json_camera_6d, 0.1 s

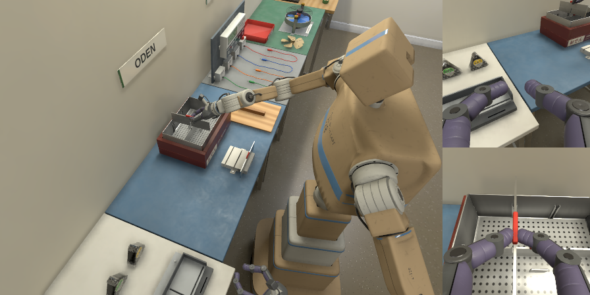R -132 -141 1369, -73 16 67, 40 -69 60, 0, tips 0 -9 144, 0 6 145. L 62 362 864, -63 -31 71, 74 -50 44, 18, tips 0 18 146, 0 -17 146. Base. Camera 1150, 1 -65 -76
{"right": {"position": [-0.132, -0.141, 1.369], "rotation": [-0.561, -0.701, -0.441, 0.396, -0.694, 0.601], "gripper": 0.000, "thumb": [0.000, -0.009, 0.144], "index": [0.000, 0.006, 0.145]}, "left": {"position": [0.062, 0.362, 0.864], "rotation": [-0.219, -0.805, -0.551, 0.743, -0.504, 0.441], "gripper": 0.018, "thumb": [0.000, 0.018, 0.146], "index": [0.000, -0.017, 0.146]}, "base": [0.000, 0.000, 0.000]}

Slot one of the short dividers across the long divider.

{"right": {"position": [-0.132, -0.139, 1.372], "rotation": [-0.541, -0.706, -0.458, 0.396, -0.694, 0.602], "gripper": 0.000, "thumb": [0.000, 0.016, 0.129], "index": [0.000, -0.030, 0.118]}, "left": {"position": [0.062, 0.362, 0.864], "rotation": [-0.220, -0.806, -0.550, 0.743, -0.504, 0.441], "gripper": 0.017, "thumb": [0.000, 0.018, 0.146], "index": [0.000, -0.016, 0.146]}, "base": [0.000, 0.000, 0.000]}
